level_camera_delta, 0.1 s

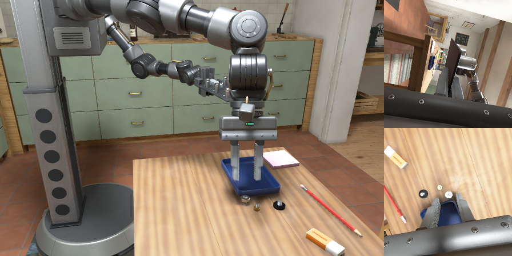R 114 329 542, 1 96 -29, -100 0 -4, 34. L 100 289 1081, 44 1 -90, 0 -100 -1, 3. Camera 396, 0 38 92, 100 0 0

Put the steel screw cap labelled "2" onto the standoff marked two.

R500515499 L500499500499500499497
